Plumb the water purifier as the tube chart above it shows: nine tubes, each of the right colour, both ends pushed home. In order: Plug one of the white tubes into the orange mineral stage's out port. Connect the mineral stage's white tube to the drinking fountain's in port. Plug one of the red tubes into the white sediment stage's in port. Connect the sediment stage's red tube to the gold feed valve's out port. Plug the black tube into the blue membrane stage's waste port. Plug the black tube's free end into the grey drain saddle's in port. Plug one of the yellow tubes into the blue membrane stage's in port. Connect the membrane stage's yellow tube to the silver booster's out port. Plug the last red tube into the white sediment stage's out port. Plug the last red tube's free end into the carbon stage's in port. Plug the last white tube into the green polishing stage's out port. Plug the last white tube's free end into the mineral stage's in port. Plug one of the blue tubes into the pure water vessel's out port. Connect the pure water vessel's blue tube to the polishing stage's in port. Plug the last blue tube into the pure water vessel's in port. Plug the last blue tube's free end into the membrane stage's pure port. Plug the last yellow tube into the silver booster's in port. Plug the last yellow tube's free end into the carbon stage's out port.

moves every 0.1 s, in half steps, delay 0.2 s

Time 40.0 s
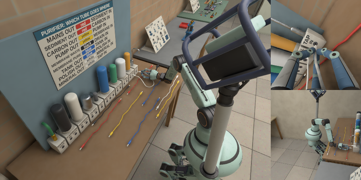C543 R515729558415514550512599493003t500490648i505507646m493507646e573648477

hold
hold
hold
R496500500
R492502502
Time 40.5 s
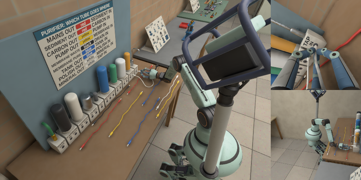C543 R514729559415514550512599493003t500490648i505507646m493507646e573648477

R490504503
R490504505
R490506503
R488510501
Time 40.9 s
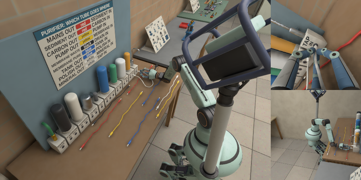C543 R512729559415514550512599493003t500490648i505507646m493507646e572649477

R486508503
R482506507
R477504511t500509494i497491497m505492496
R477502513t500513491i496487495m508489494
